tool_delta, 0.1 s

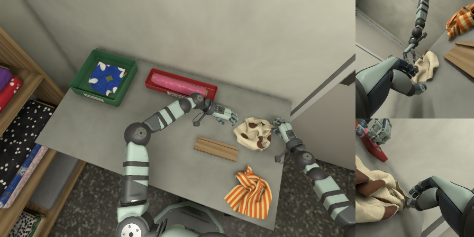R 436 902 368, -17 77 61, -20 -63 75, 13, tips 13 26 105, 18 52 106, 3 52 105, -11 52 103. L 224 892 379, 42 90 -10, -87 43 23, 34, tips 13 -16 104, 18 -63 105, 3 -63 106, -10 -63 102. Base. Camera 957, -1 91 41, 100 1 0

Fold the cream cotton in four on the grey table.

R500502505500500500501t500500500i500500500m500501500r500500500 L500500500500500500499t500500500i500501500m500501500r500500500 B500500500
